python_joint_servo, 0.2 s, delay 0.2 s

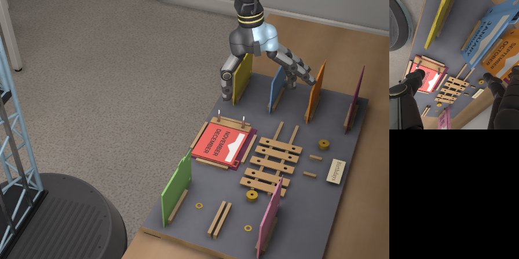R joints -22 66 -8 103 -7 3 6, 699 138 128, 18 -8 -98, 92 35 14, 139, tips 0 -81 176, 30 125 157, 0 81 178, -30 124 157. Torso joints 852. Camera 867 -978 1002, -21 71 -67, 96 28 -1
arm.servo_j([-0.379, 1.146, -0.140, 1.795, -0.124, 0.055, 0.098])
arm.gripper.move(0.139)
arm.move_thumb(0.000, -0.081, 0.176)
arm.move_index(0.030, 0.125, 0.157)
arm.move_middle(0.000, 0.081, 0.178)
arm.move_ring(-0.030, 0.124, 0.157)
torso.move(0.852)

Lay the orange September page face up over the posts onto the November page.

arm.servo_j([-0.485, 1.141, -0.220, 1.792, -0.230, -0.036, -0.006])
arm.gripper.move(0.152)
arm.move_thumb(0.000, -0.092, 0.176)
arm.move_index(0.030, 0.124, 0.157)
arm.move_middle(0.000, 0.090, 0.178)
